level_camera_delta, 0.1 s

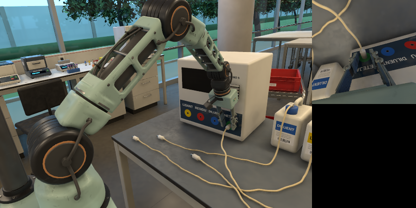R 286 439 817, 25 93 26, -70 -1 72, 37. Base. Camera 532, -3 36 93, 100 8 0

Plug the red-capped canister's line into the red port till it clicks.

R498494497 B500500500
